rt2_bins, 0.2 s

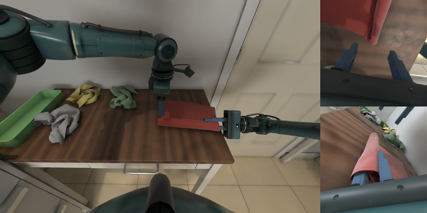R 453 -192 880, 9 99 -5, 65 -2 76, 18. L 472 -9 961, 1 0 -100, -100 8 -1, 60. Base. Head 0 42. Camera 113 0 1279, 74 0 -67, 0 -100 0

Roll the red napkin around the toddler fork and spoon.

0 129 128 128 131 157 127 227 128 128 128 128 128 128 114 128 128 128 128 128
